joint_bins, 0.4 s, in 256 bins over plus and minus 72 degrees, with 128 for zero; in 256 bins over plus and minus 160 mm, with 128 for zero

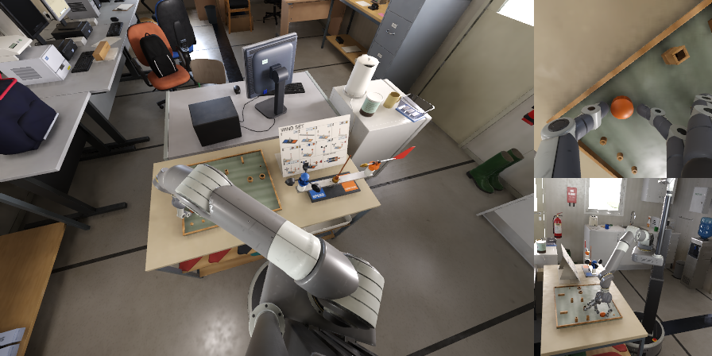R joints -75 69 -5 65 -9 54 64, 272 652 34, 1 0 -100, 99 -15 1, 47, tips 0 -37 176, 30 119 162, 0 34 178, -30 125 157. Torso joints 869. Base. Camera 7 175 924, 52 14 -85, 25 -97 0

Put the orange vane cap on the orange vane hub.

128 128 128 128 128 128 128 70 128 131 128 128 128 128 128 124 128 128 128 128 128 128 128 128
